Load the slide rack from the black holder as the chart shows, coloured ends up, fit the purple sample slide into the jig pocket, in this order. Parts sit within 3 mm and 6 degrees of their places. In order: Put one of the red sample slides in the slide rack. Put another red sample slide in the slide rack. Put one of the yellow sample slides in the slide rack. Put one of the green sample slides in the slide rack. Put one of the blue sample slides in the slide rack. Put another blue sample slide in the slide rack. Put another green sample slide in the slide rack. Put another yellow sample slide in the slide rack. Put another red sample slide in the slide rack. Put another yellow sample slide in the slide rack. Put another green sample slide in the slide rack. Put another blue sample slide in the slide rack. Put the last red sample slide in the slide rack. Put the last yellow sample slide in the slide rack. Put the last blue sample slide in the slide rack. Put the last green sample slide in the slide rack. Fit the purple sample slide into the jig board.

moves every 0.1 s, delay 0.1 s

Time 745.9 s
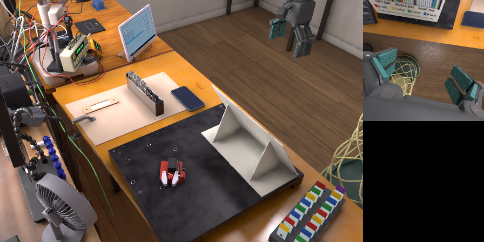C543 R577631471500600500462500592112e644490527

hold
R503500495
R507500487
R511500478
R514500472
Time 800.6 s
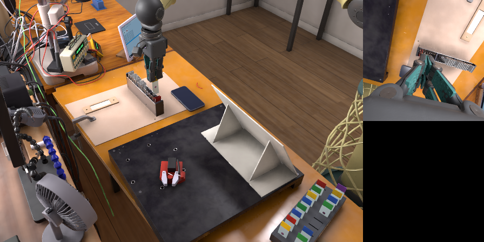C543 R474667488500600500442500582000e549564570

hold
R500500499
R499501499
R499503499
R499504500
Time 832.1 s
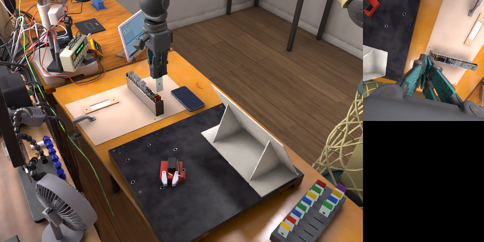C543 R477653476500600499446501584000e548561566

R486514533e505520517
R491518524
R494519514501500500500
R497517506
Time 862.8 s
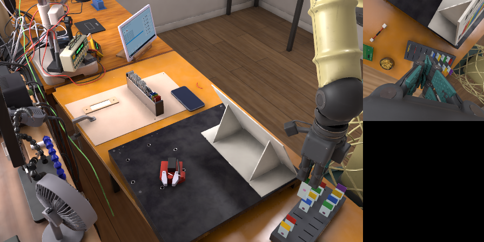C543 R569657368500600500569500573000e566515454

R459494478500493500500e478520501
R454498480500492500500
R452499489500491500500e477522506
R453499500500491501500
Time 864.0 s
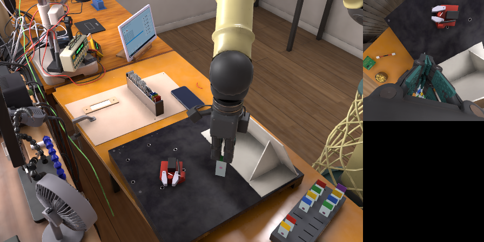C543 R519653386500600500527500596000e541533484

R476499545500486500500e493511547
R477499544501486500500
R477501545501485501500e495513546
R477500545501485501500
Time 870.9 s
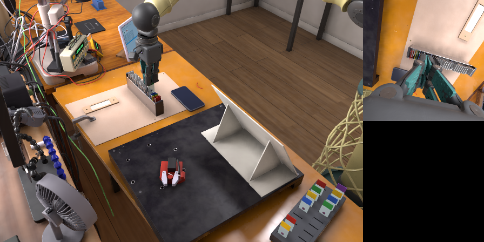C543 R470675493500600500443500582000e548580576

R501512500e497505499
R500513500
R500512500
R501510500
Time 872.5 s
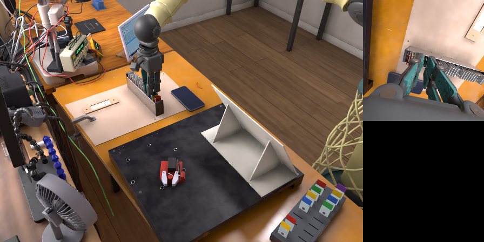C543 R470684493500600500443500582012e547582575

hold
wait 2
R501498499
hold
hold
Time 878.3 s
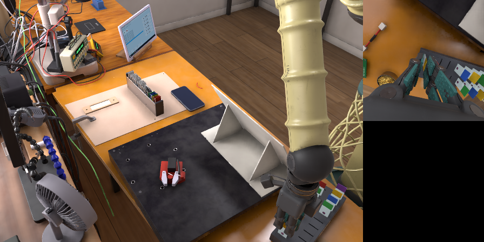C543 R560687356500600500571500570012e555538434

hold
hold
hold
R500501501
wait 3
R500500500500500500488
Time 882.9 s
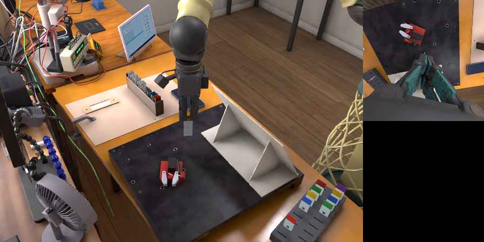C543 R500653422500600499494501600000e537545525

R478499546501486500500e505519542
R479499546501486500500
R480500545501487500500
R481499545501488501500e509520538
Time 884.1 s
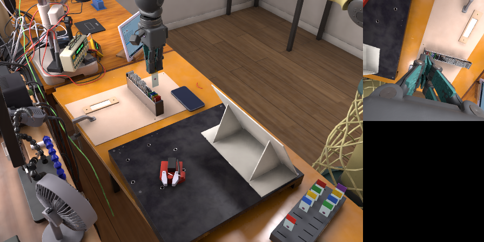C543 R474654483500600499445501583000e549574575

R490518524
R495518513501500501500
R498516505
R500512501
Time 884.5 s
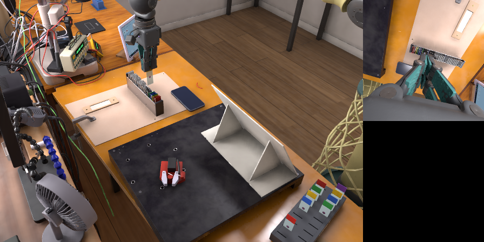C543 R469662495501600499443501582000e551582580

R502509498
R503507497
R502505498
hold
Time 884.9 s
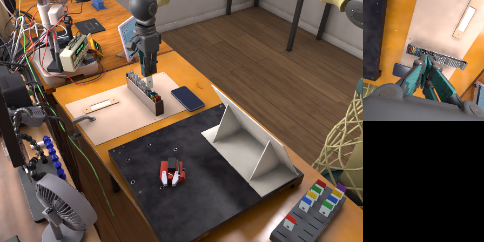C543 R468667495500600500443500582000e550582579

R502500499
hold
R501500499
hold
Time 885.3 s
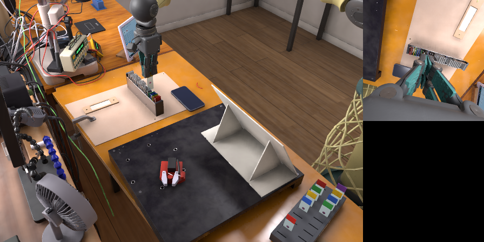C543 R469668495500600500443500582000e550582579

hold
R500501500
R499502500
R499504500
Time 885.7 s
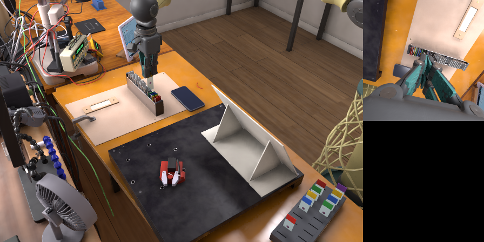C543 R469667495500600500443500582000e550582579

R499506501
R499507501
R500506500
R501504499
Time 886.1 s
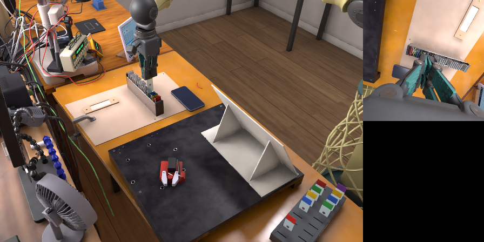C543 R468670495500600500443500582000e550583579

R502504499
R502505499
R501505499e499505501
R501504499
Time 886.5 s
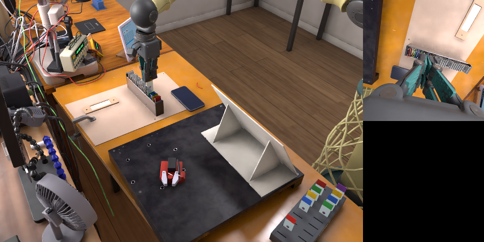C543 R468673495500600500443500582000e549583578

R501503499
hold
hold
hold
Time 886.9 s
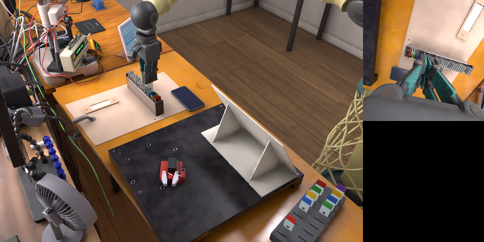C543 R468674495500600500443500582000e549584578

R501503500
R501507500
R501510500
R500511500
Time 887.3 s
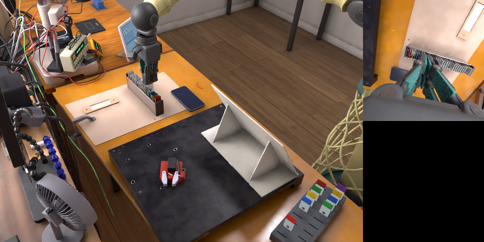C543 R469675495500600500443500582000e549584578

R500511500
R501512501
R501511501
R500508500
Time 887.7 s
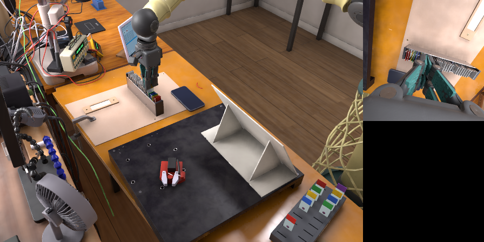C543 R469681495500600500443500582000e548584577

R501506499
R502504498
R501502498
hold
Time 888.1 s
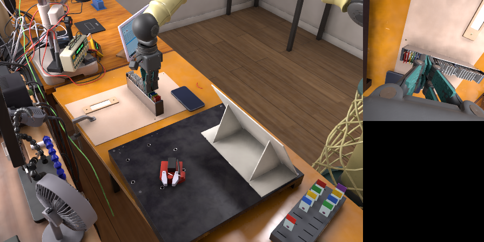C543 R469684495500600500443500582000e547584576

hold
hold
hold
hold
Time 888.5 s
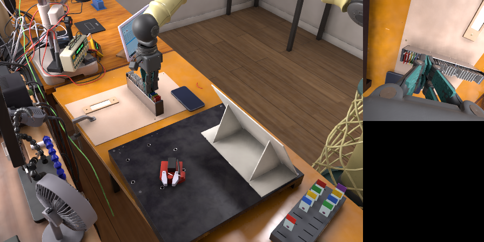C543 R469684495500600500443500582000e547584576

R501499499
hold
hold
R501499500
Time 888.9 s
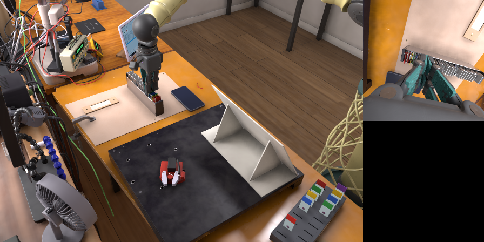C543 R469684495500600500443500582000e547584576

hold
R500499500500500500514
R500499499500500500506
hold
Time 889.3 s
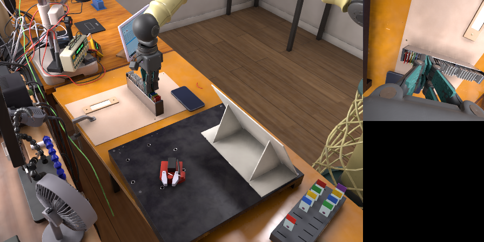C543 R469684495500600500443500582000e547584576

hold
hold
hold
R501495500
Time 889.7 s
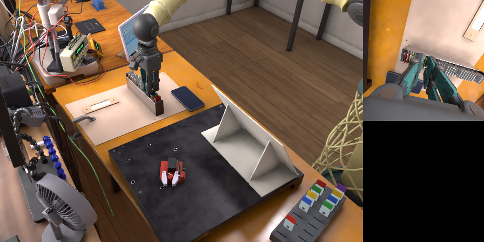C543 R469684495500600500443500582012e547584576

R501489500
R502482500e505503506
R502476499
R503473493500501500500
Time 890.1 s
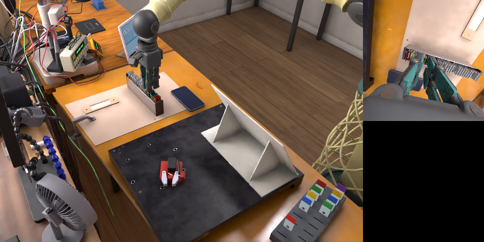C543 R469680495500600500443500582012e548584577

R505472486500502500500
R510476475501503500500e495484490
R515479465501505500500
R518484457500507500500
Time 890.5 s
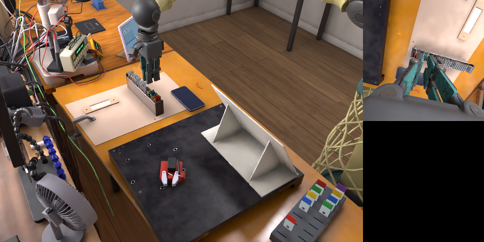C543 R471669489500600500445500584012e548580576

R520487453500508500500
R521489451500509500500e489477471
R522490450500510500500
R521493452499511500500e489481469
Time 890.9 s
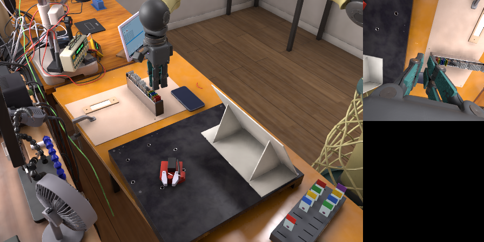C543 R479663470499600500455499589012e543567564

R520493452499512500500
R519495455499513499500e490482466
R519496455499513499500
R520497455499513500500e493483463
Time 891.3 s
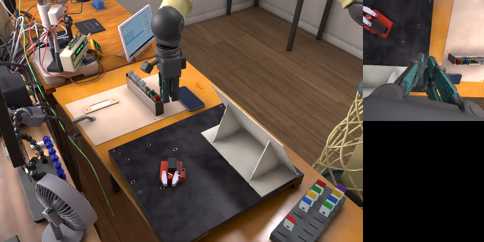C543 R488660448499600501472499596012e539557548

R522496453499513500500
R524497452499514500500e494484460
R524497452499515500500
R523499453499515500500e497485456
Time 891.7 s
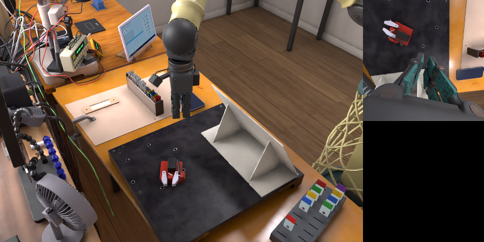C543 R497659428499600501492499600012e536549530

R523500453499514500500
R525499453499514500500e500488454
R525499453500515500500
R525500454499515500500e503490454
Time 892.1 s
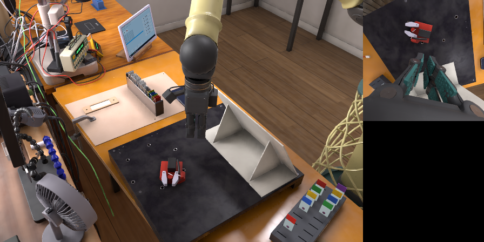C543 R507659408499600500514500599012e535543509

R525502454499514500500
R525503455499514500500e505494454
R525501454499513500500
R526502455499513500500e509495455
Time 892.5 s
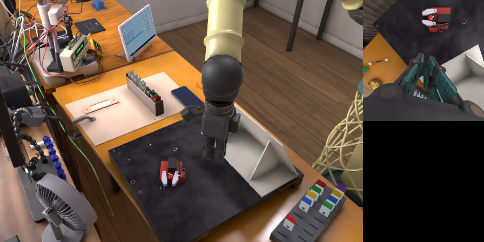C543 R518659388499600500536500593012e537538488

R526502456500513500500
R528503457500512500500e512497455
R532504458499511500500
R535504463499510500500e515496461
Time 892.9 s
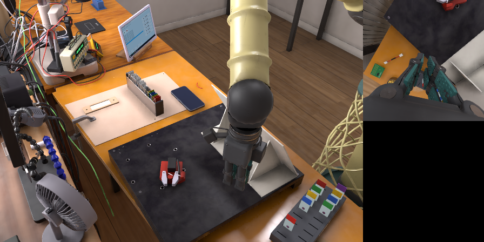C543 R530661368499600501553500585012e542536467

R537503470499509500500
R537504483499508500500
R537506496500506500500e514490485
R538508507500506500500
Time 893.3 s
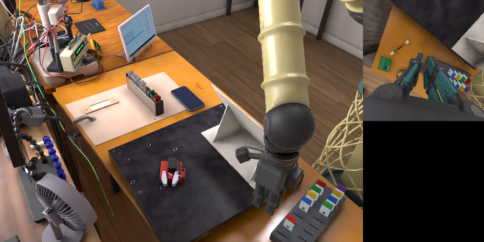C543 R545663355499600500564500576012e549533452

R537511514499506499500e513488495
R532517515499504499500
R525522512500503500500e508499489
R515528507
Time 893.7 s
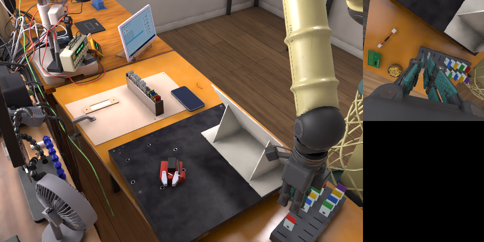C543 R561668360500600500570501571012e555528448

R506530503
R502526501
R500521500e495512490
R500515500
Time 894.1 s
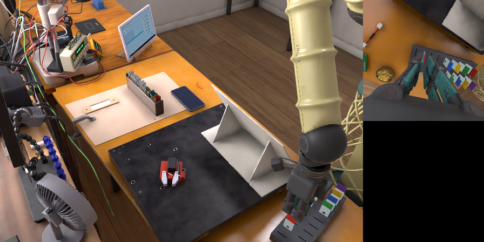C543 R565680362499600500571500570012e557532440

R500512500
R500510499
R499508499
R499505499
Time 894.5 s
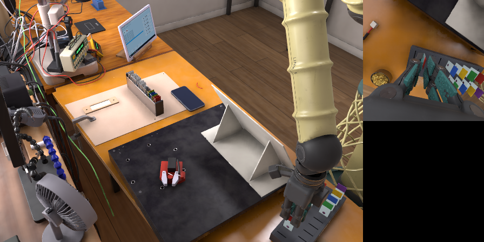C543 R565686361499600500571500570012e556535437

hold
hold
hold
R500499500500500500488
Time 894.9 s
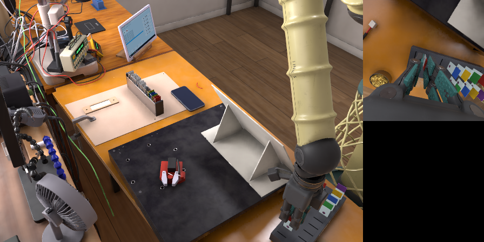C543 R565687361499600500571500570012e555536436

hold
R500500500
hold
hold
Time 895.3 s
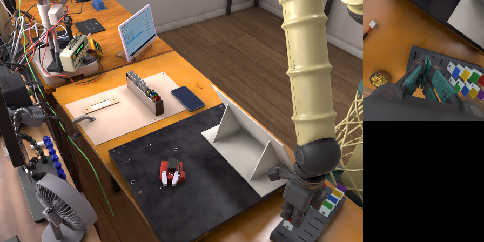C543 R565687361499600500571500570000e555536436

hold
hold
hold
R500501501
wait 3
R500497500
R500492500
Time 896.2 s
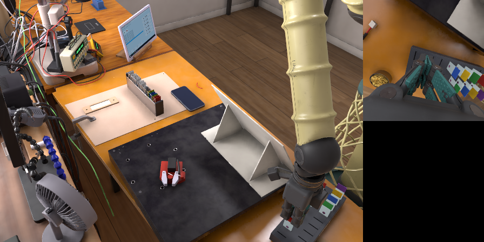C543 R565687361500600500571500570000e555536436

R500487500
R500485500e498494510
R500484500
R500482501
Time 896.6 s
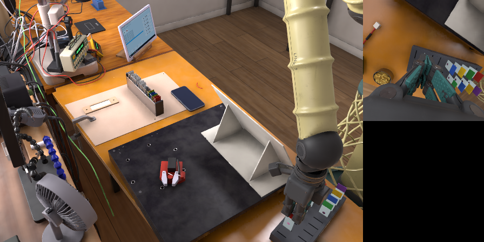C543 R564682361499600500571501570000e556533439

R500476501
R500469501e501487519
R499464501
R498462500
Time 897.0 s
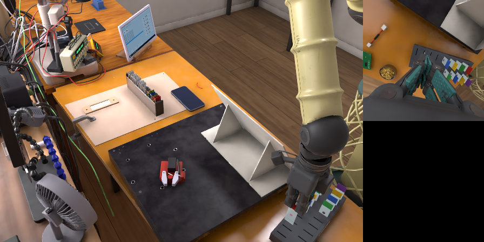C543 R564672362499600500571501570000e557528445

R492465497500498500500e498491520
R486472492501497500500
R474482488501496499500
R467490485500495499500e486514505
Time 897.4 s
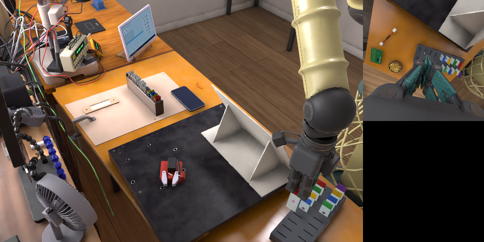C543 R561657361499600500570501572000e556524454

R465495487500494500500
R465498493500494501500e485515505
R464499505499493501500
R463500519499492501500
